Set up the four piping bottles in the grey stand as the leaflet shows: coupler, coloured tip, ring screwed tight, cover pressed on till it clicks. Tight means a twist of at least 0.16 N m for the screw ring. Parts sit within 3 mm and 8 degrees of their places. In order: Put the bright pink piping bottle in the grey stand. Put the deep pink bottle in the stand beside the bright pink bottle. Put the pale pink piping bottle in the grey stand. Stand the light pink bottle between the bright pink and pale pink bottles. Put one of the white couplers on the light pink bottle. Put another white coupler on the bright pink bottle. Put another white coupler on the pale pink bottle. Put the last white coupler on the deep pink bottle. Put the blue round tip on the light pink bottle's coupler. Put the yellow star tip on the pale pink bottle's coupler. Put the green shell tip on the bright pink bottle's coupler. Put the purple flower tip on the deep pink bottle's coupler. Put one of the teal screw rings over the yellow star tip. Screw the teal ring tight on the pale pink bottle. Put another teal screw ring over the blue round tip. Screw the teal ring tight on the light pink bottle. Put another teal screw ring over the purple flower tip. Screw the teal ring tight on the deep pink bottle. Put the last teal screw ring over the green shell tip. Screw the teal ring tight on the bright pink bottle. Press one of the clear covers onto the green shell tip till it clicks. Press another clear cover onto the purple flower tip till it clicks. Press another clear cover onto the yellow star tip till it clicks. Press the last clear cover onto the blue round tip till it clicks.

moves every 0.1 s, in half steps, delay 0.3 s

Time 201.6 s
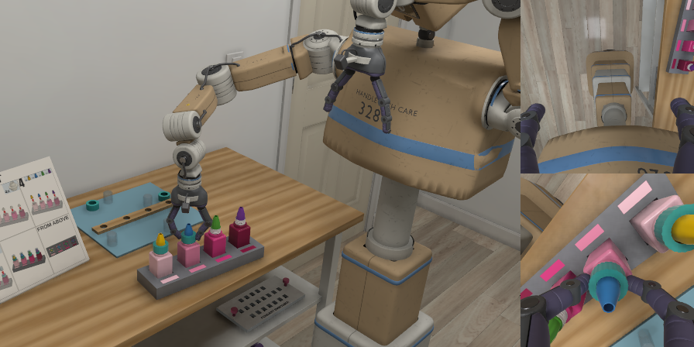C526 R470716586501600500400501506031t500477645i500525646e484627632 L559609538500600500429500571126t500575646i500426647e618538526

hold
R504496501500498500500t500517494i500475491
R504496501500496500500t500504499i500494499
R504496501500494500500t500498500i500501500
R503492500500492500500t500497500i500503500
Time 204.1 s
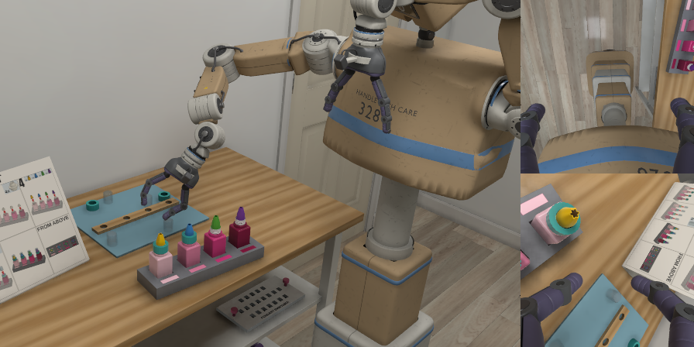C526 R447700591442578474419441502050t500466646i500533646e486621662 L559609538500600500429500571126t500575646i500426647e618538526

hold
hold
hold
R504496498e506512503
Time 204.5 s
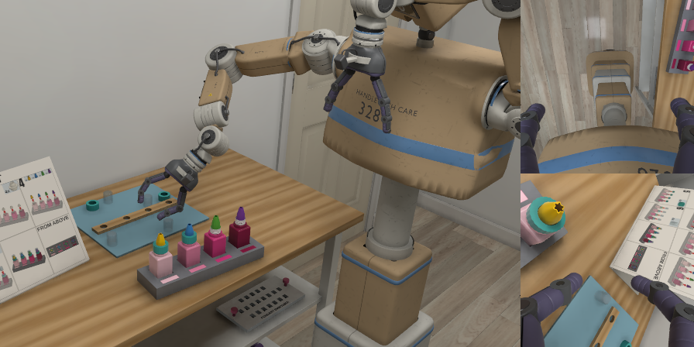C526 R445700592435571472425434505050t500466646i500533646e488622665 L559609538500600500429500571126t500575646i500426647e618538526

Re513524509
Re519534515
Re522538515
Re525542514
R503496500e527542512
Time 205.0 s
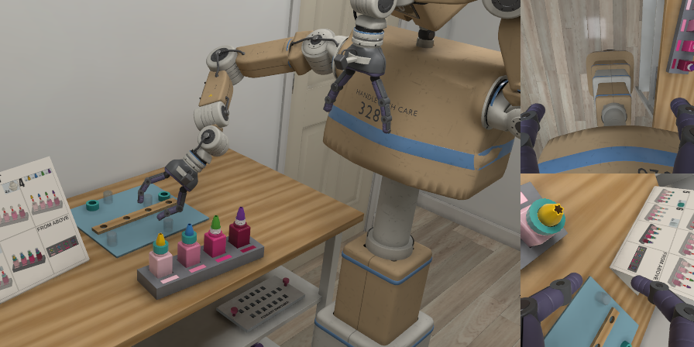C526 R445700592435571471425434505050t500466646i500533646e489625666 L559609538500600500429500571126t500575646i500426647e618538526

Re533548511
Re537552510
Re540556507
R503496497e547562502
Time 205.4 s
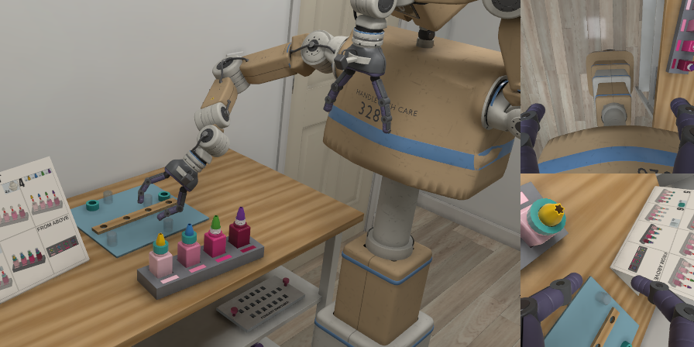C526 R445700592436571471425434505050t500466646i500533646e494632669 L559609538500600500429500571126t500575646i500426647e618538526

Re552564496
Re559568489
R503494500e562568483
Re564566475
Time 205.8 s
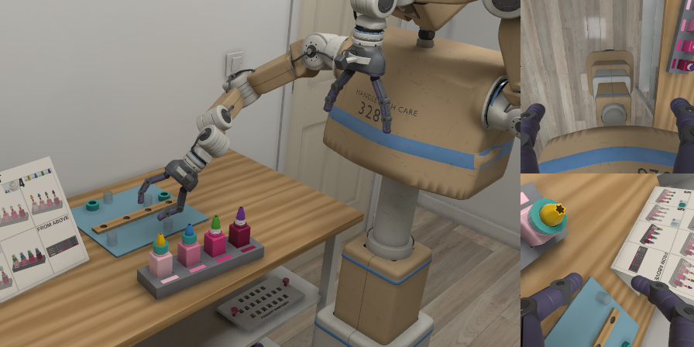C526 R445700592436571471425434505050t500466646i500533646e502644671 L559609538500600500429500571126t500575646i500426647e618538525

Re566562466
Re567556456
Re566550449
Re561544445
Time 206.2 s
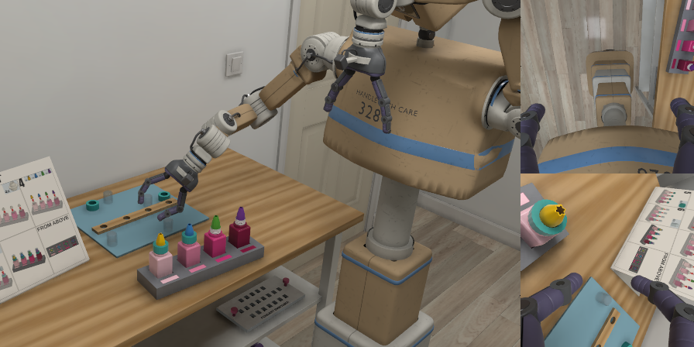C526 R445700591436571471425434505050t500466646i500533646e515658667 L559609538500600500429500571126t500575646i500426647e618538526

Re555538442
hold
hold
hold
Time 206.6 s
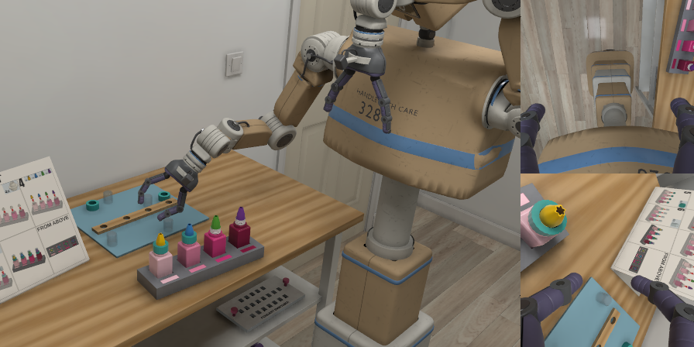C526 R445700592436571471425434505050t500466646i500533646e529669657 L559609538500600500429500571126t500575646i500426647e618538526

hold
hold
R504500522499512499500t500501500
R508506548497526494500
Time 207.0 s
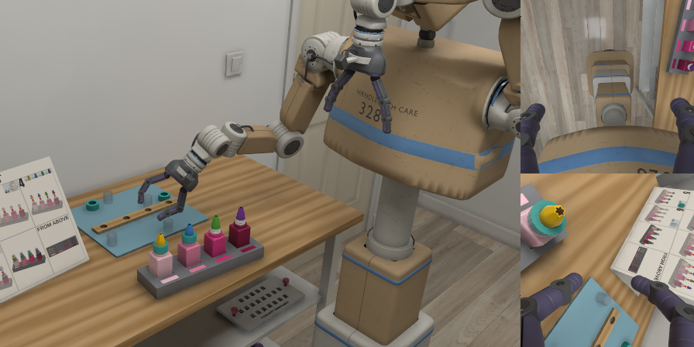C526 R445700592436571471425434505050t500466646i500533646e533671653 L559609538500600500429500571126t500575646i500426647e618538526

R510512575494540489500
R511514592492548488500
R510516604490556488500
R510516604490556491500
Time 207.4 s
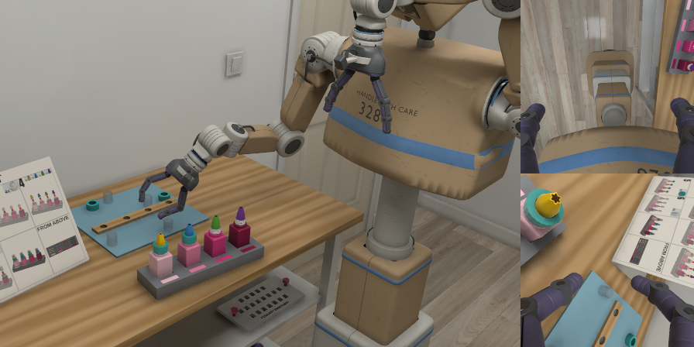C526 R445701596435572476425436512050t500467646i500533646e534671655 L559609538500600500429500571126t500575646i500426647e618538526

R512516606488558489500
R510516607487560491500
R510516604487558494500
R509518609487558494500
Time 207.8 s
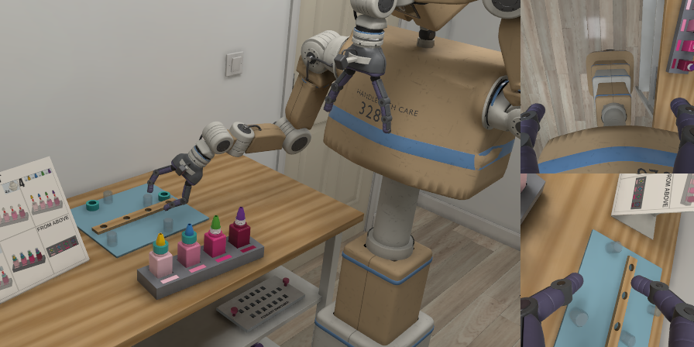C526 R447705616436577494429444543049t500467646i500533646e539670660 L559609538500600500429500571126t500575646i500426647e618538526

R511518610486558495500
R509516606484558496500
R509518609484558499500
R509518609485558502500
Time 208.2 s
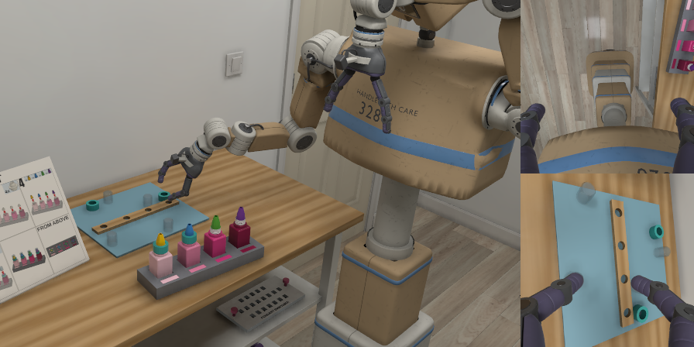C526 R449709639442581511451454574049t500467646i500533646e544671662 L559609538500600500429500571126t500575646i500426647e618538526

R510518607486558503500
R510518607486558503500
R511518610486558506500
R510516607486558509500
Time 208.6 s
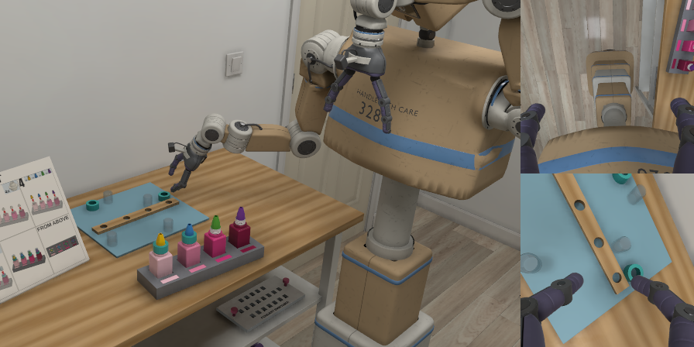C526 R451714661450584523484465592049t500467646i500533646e547672657 L559609538500600500429500571126t500575646i500426647e618538526

R510516607486558509500
R510516607488558510500e462494503
R509518606489556512500
R508516607491556513500
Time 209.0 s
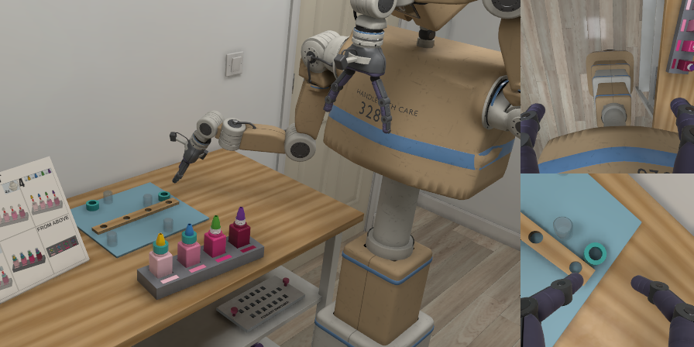C526 R454718684459585533524475594049t500467646i500533646e544673653 L559609538500600500429500571126t500575646i500426647e618538526

R510516607492558515500
R510516604495556514500
R508514594495550514500
R508512583498544514500
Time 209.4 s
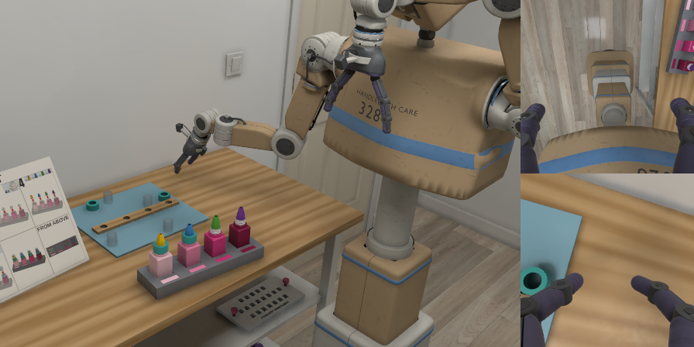C526 R455723706467586540561487578049t500467646i500533646e535672653 L559609538500600500429500571126t500575646i500426647e618538526

R507508563499534510500
R506504541500524506500
R502498521502514504500
hold
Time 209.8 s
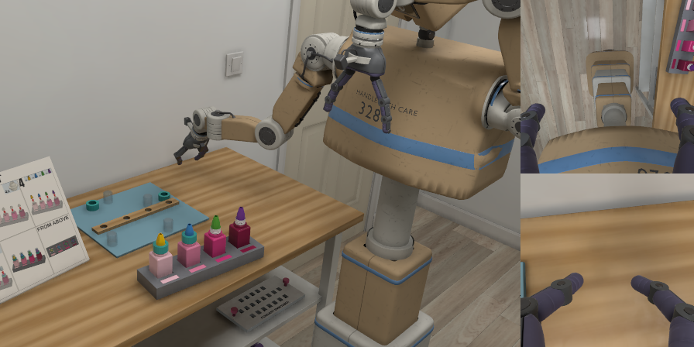C526 R457727726475584547585497552049t500467646i500533646e525667657 L559609538500600500429500571126t500575646i500426647e618538525

hold
hold
hold
B503500500
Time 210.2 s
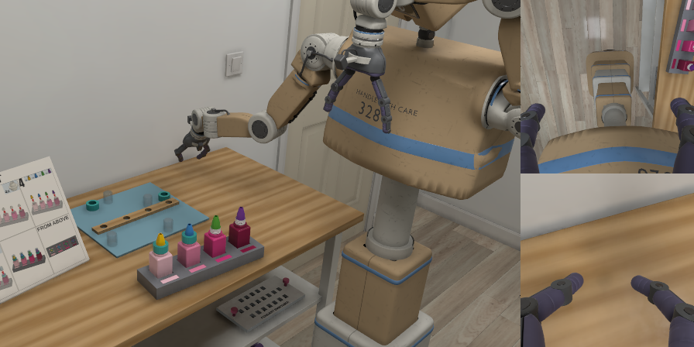C526 R458728732478584550591499542049t500467646i500533646e521664660 L559609538500600500429500571126t500575646i500426647e618538525

B507500500
B513500500
B519500500
B525500500
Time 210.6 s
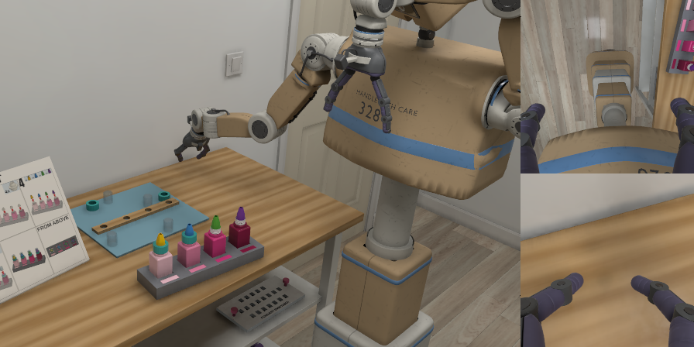C526 R457727731477584550591499542049t500467646i500533646e520664659 L558609538500600500429500571126t500575646i500426647e618538525

B529500500
B534500500
B538500501
B542500501
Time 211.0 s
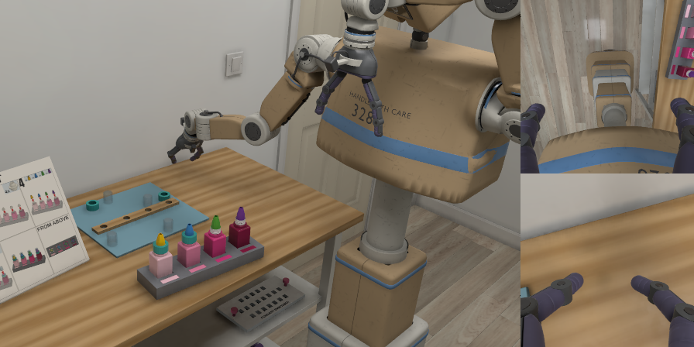C526 R451727725477584550591499542049t500467646i500533646e515664654 L552609532500600500429500571126t500575646i500426647e612538520

B545500500
B548500500
B551500500
B551500500
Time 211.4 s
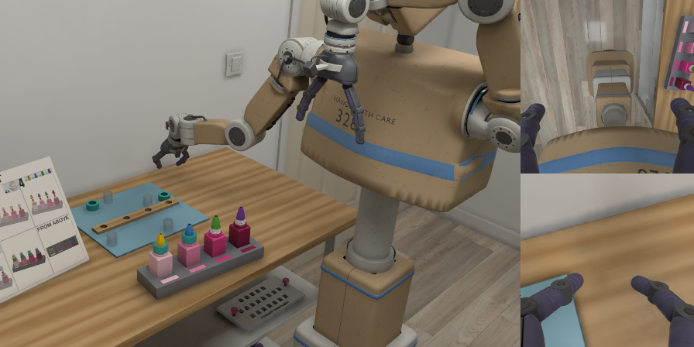C526 R440727714477584550591499542049t500467646i500533646e504664643 L541609520500600500429500571126t500575646i500426647e602538509

B552500501
B554500501
B552500500
B551500500
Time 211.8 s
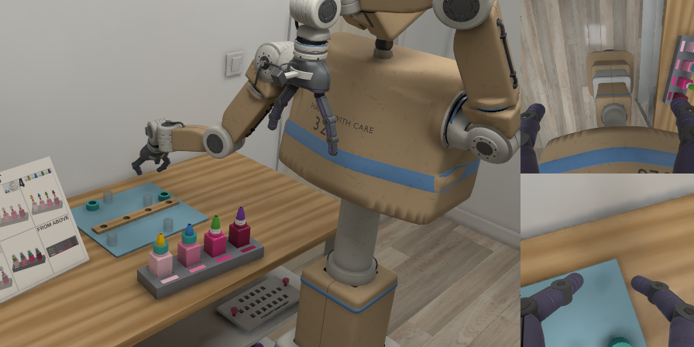C526 R425727699478584550591499542049t500467646i500533646e490664629 L526609506500600500429500571126t500575646i500426647e588538495

B550500500
B547500501
B545500501
B541500500
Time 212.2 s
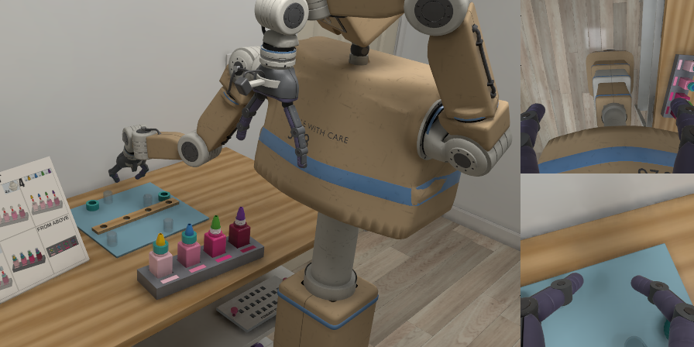C526 R410727684477584550591499542049t500467646i500533646e475664614 L511609491500600500429500570126t500575646i500426647e572538480

B538500500
B534500500
B528500500
B523500500
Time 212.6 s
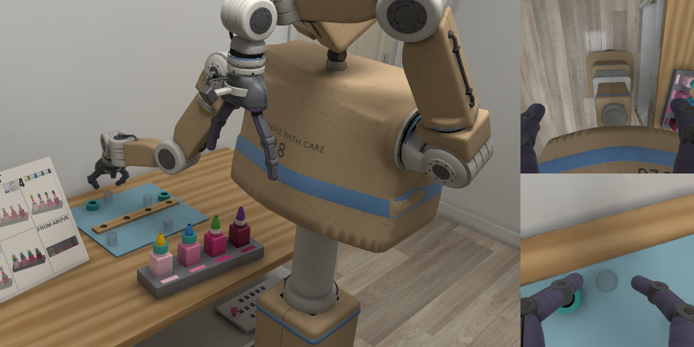C526 R397727671477584550591499542049t500467646i500533646e462664601 L499609478500600500429500570126t500575646i500426647e560538467

B517500500
B512500500
B507500500
hold
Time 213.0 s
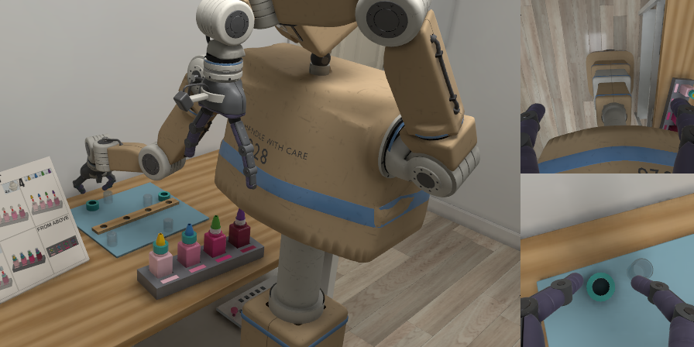C526 R389727663477584550591499542049t500467646i500533646e453664592 L491609470500600500429500570126t500575646i500426647e551538458

hold
R503498500
R506512500
R506530500
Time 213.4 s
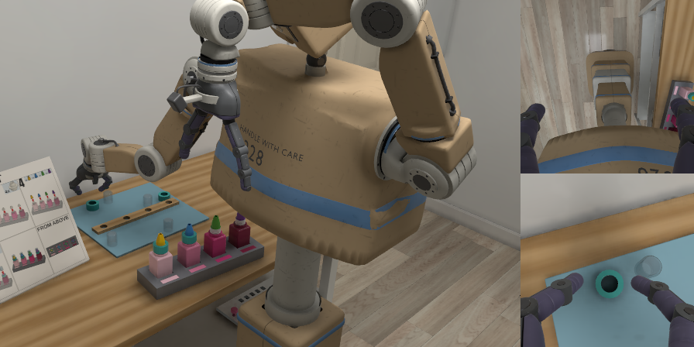C526 R388727661477584550591499542049t500467646i500533646e451664590 L489609468500600500429500570126t500575646i500426647e549538456

R507542501
R506544503499500501500
R506538503
R504526501
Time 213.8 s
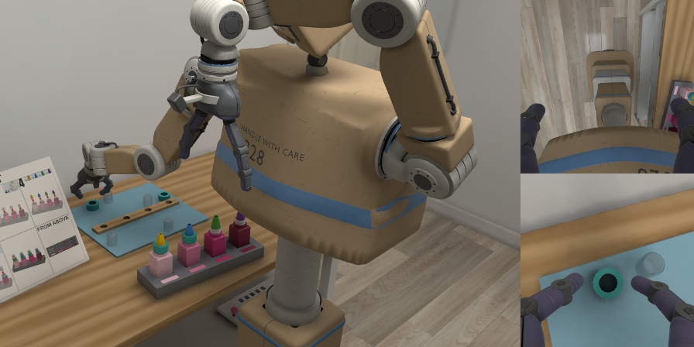C526 R388732662477584550591499542049t500467646i500533646e450664590 L489609468500600500429500570126t500575646i500426647e549538456

R504512498
hold
hold
hold
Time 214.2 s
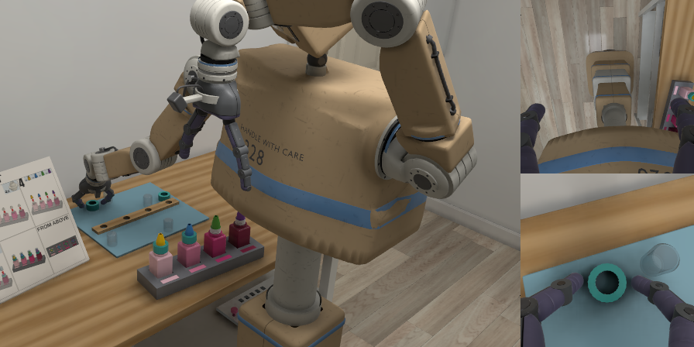C526 R388740662477584550591500542049t500467646i500533646e447662592 L489609468500600500429500570126t500575646i500426647e549538456

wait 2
Rt500505500i500495500
hold
R504494498t500505500
Rt500505500i500495500
Rt500505500i500495500
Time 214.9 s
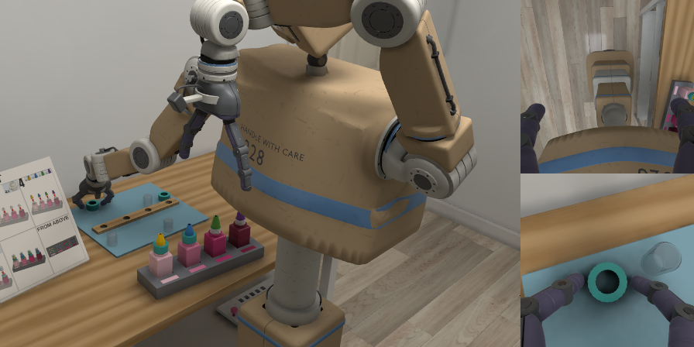C526 R388740662477584550591500542045t500469646i500531646e447661592 L489609468500600500429500570126t500575646i500426647e549538456

Rt500505500
Rt500501500i500499500
Rt500504498i500493498
Rt500507498i500488497
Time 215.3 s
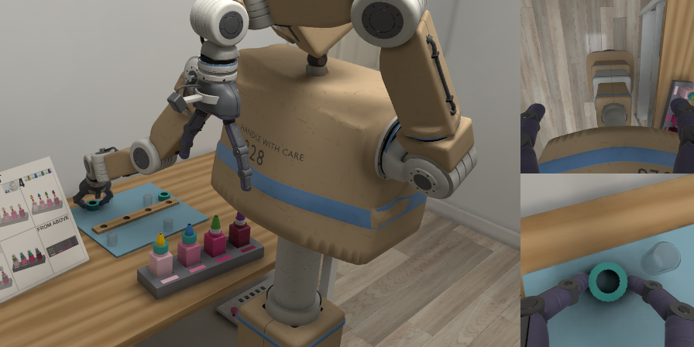C526 R388740662477584550591500542035t500475646i500526647e447662592 L489609468500600500429500570126t500575646i500426647e549538456

Rt500508497i500487496
R503494500t500509498i500487497
R503490500
R504480493500498500500
R506466481500494500500i500487496
R511450458500486500500
R516438436500476500500
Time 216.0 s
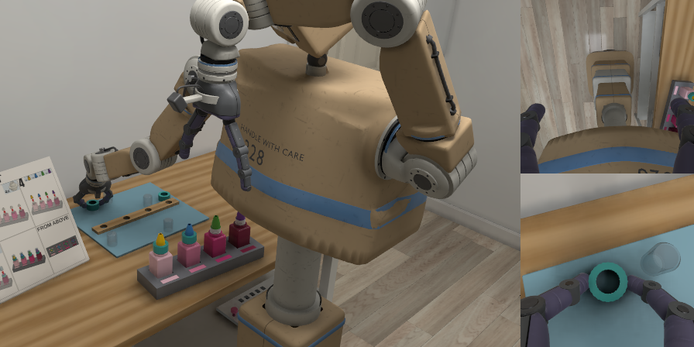C526 R388739662477584550591500542033t500476646i500525646e448662592 L489609468500600500429500570126t500575646i500426647e549538456

R519432417500470500500
R519430409500468500500e573530459
R519432409500468500500e568522470
R517432410500468500500e561516477
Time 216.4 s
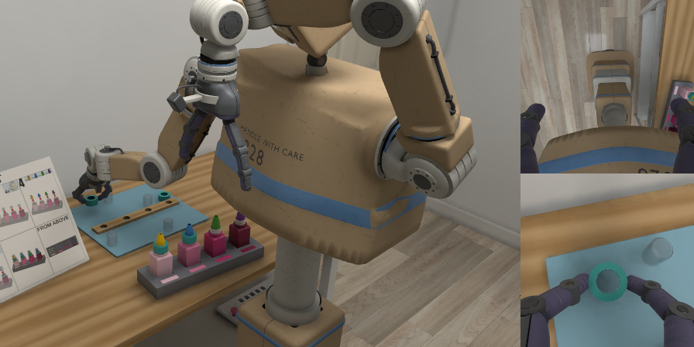C526 R390731654473584547586500551033t500476646i500525646e457669584 L489609468501600500429500570126t500575646i500426647e549538456

R517432410497468500500e556512486
R517432410497468500500e552506496
R519432409500466500500e547502505
R518434406500466500500e543500512
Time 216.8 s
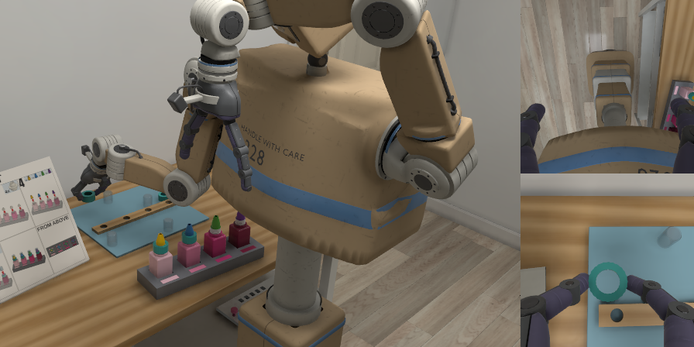C526 R393717635462583540573500569033t500476646i500525646e471674577 L489609468501600500429500570126t500575646i500426647e549538456

R520448401499464499500e538500505
R519468396499462499500e538500486
R519486390499460499500
R519494387500460500500
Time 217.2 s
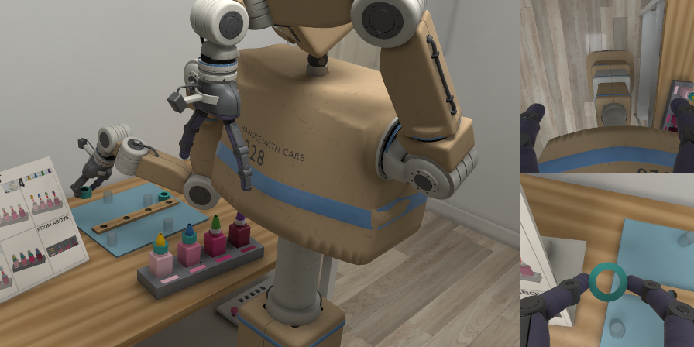C526 R396703616454583531555500583033t500476646i500525646e482675578 L489609468500600500429500570126t500575646i500426647e549538456

R520496386499458501500
R521498389497460500500
R520498386497460500500
R520500386500458500500
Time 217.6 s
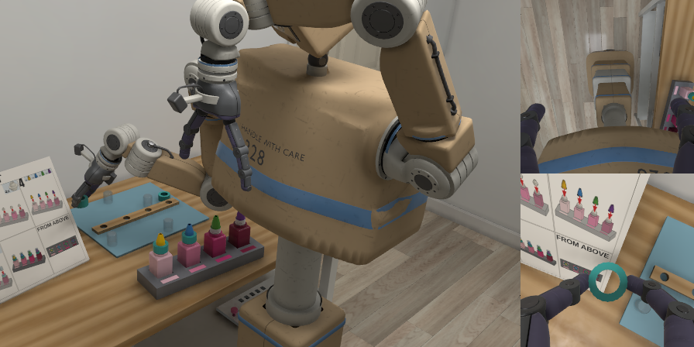C526 R399700594448584518531499595033t500476646i500525646e492674576 L489609468500600500429500570126t500575646i500426647e548538456

R520500386500458500500
R520498386499460499500
R519498384497460500500
R520498383497458500500
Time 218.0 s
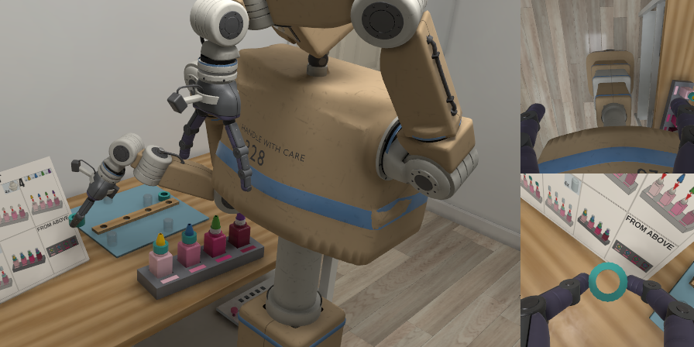C526 R402700571445584502503500600033t500476646i500525646e498673572 L489609468500600500429500570126t500575646i500426647e548538456

R520498383499458501500
R522498384500460500500
R522500390499462499500
R518500400499464499500
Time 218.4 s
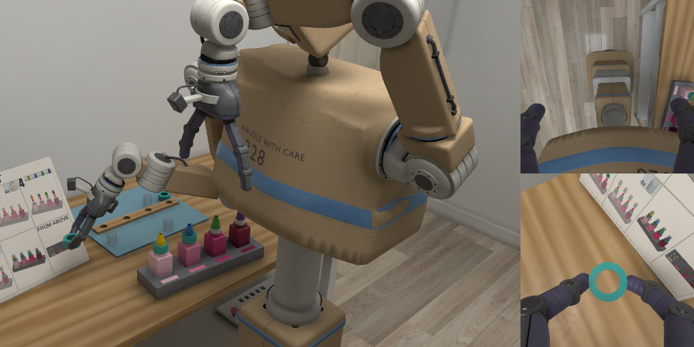C526 R406701548447584486475500597033t500476646i500525646e498673576 L489609468500600500429500570126t500575646i500426647e548538456

R517498413497470500500
R513498441500478500500
R511498464500486500500
R506498484
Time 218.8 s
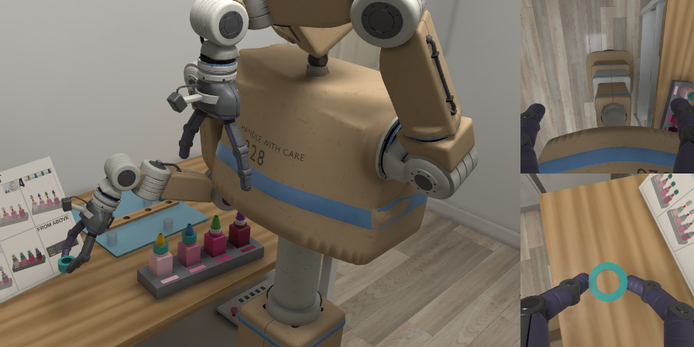C526 R409701526453584473450500587033t500476646i500525646e492674574 L489609468500600500429500570126t500575646i500426647e548538456

R504496496
R503496500497500500500
hold
hold
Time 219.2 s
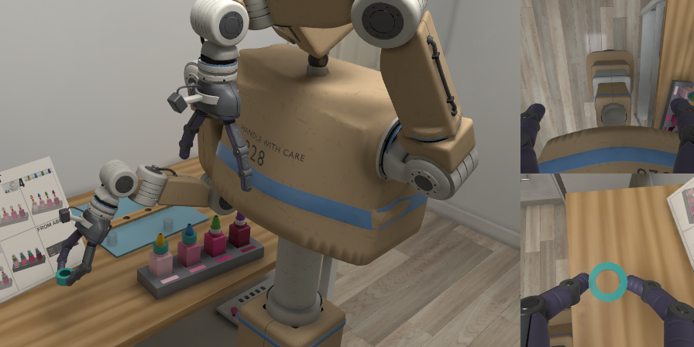C526 R410701517456584468441500581033t500476646i500525646e490675571 L489609468500600500429500570126t500575646i500426647e548538456

hold
hold
hold
R501498501
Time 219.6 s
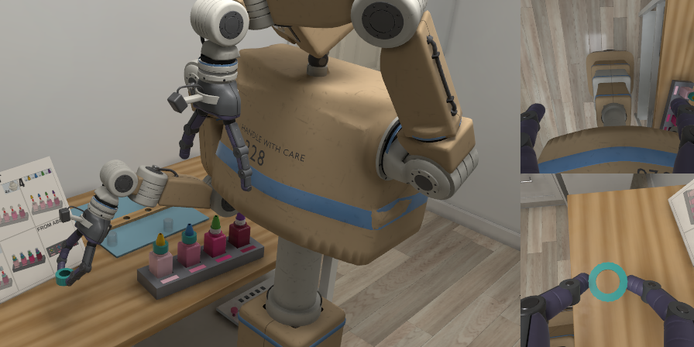C526 R410701517456584467441501581033t500476646i500525646e492675568 L489609468500600500429500570126t500575646i500426647e548538456

hold
hold
hold
B499500500
B494500500
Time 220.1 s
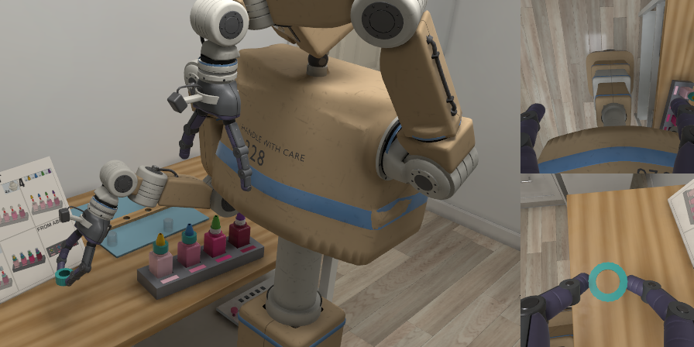C526 R410701517456584467441501581033t500476646i500525646e492675568 L489609468500600500429500570126t500575646i500426647e548538456

B486500500
B477500500
B469500500
B462500500
R503498503 B455500500
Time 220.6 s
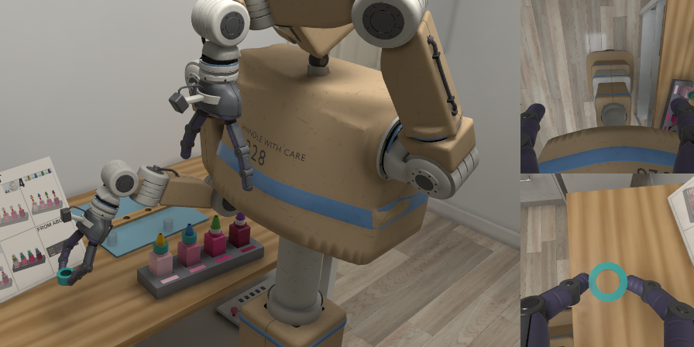C526 R412701519456584468441501581033t500476646i500525646e494675570 L490609469501600500429500570126t500575646i500426647e550538458

B448500499
B442500499
B438500500
B433500500
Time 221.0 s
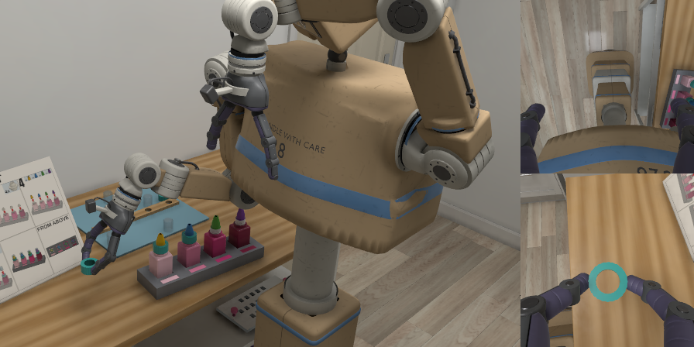C526 R423701530456584467441501581033t500476646i500525646e505675581 L502609481500600500429500570126t500575646i500426647e561538469

B429500499
B426500499
B425500500
B425500500
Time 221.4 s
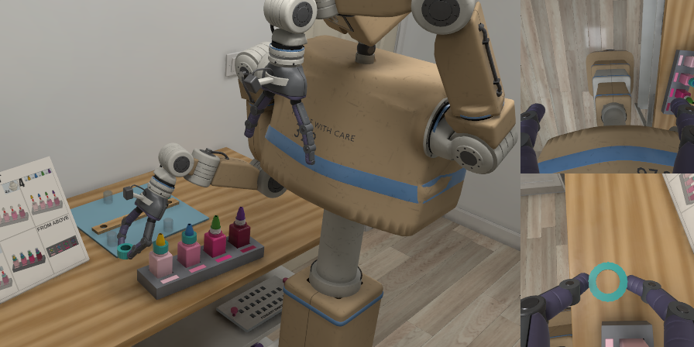C526 R440701548456584467441501581033t500476646i500525646e523675598 L519609499500600500429500570126t500575646i500426647e579538486

B423500499
B424500499
B427500500
B428500500
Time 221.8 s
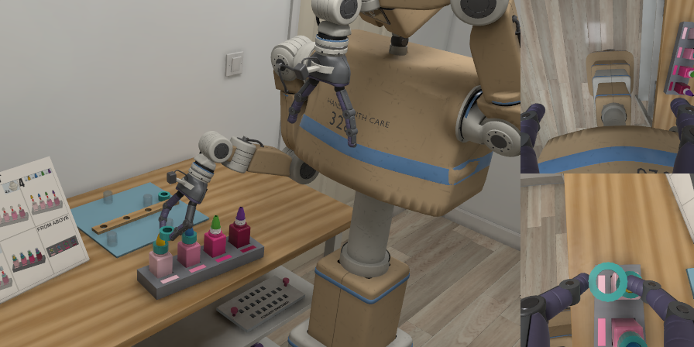C526 R462701570456584467441501581033t500476646i500525646e544675620 L541609520500600500429500571126t500575646i500426647e600538508

B433500499
B438500499
B441500500
B448500500
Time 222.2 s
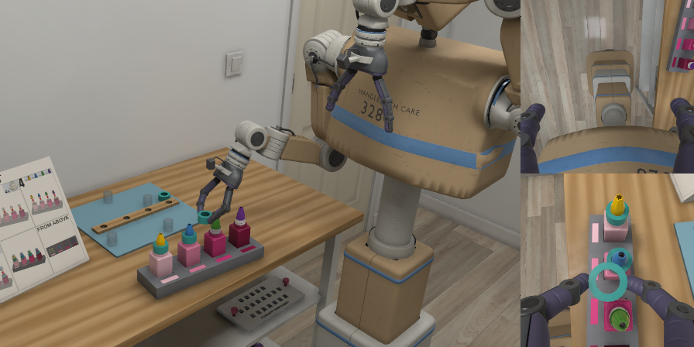C526 R484701592456584467441501581033t500476646i500525646e566675642 L563609542500600500429500571126t500575646i500426647e621538530

B454500500
B462500500
B468500500
B476500499
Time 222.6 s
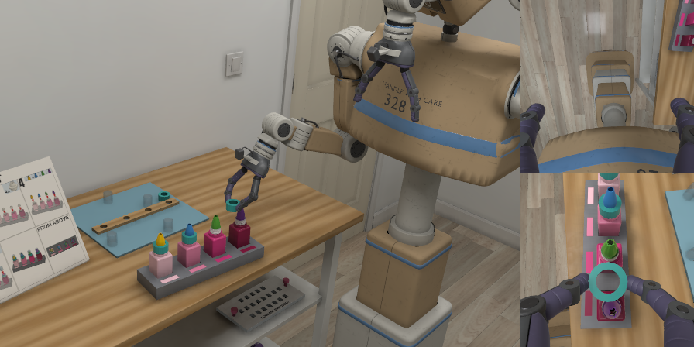C526 R501701609456584468441501581033t500476646i500525646e582675659 L580609559500600500429500571126t500575646i500426647e638539547

B484500499
hold
hold
hold
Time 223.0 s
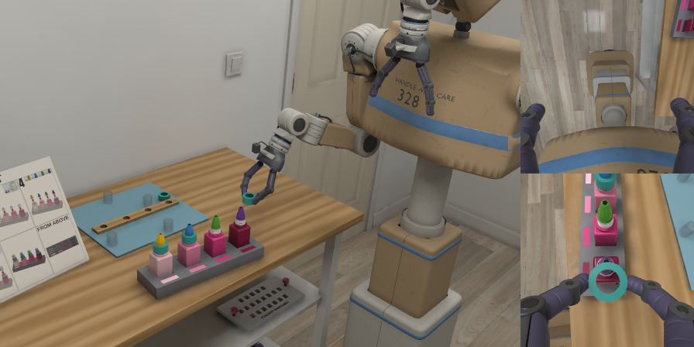C526 R510701619456584468442501581033t500476646i500525646e592675668 L589609569500600500429500571126t500575646i500426647e648538556

hold
hold
hold
R490498488
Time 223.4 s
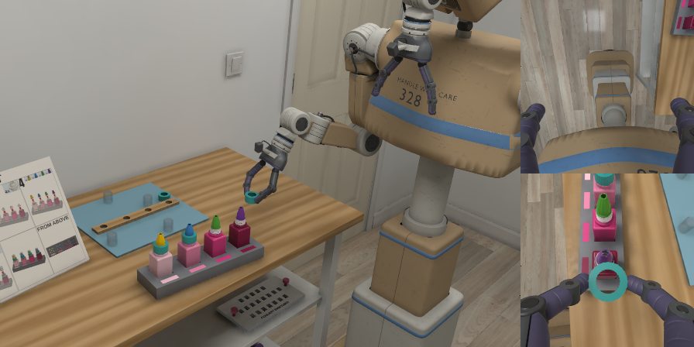C526 R511701620456584468442501581033t500476646i500525646e593675670 L590609570500600500429500571126t500575646i500426647e649538558

R473500473
R468502470
R472502474
R487502485
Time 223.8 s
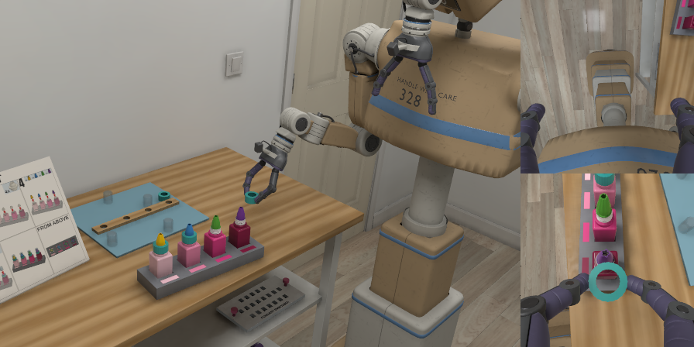C526 R511701619456584468442501581033t500476646i500525646e592675669 L590609570500600500429500571126t500575646i500426647e649538558

R500504494
R506512500
R503522500
R503528500
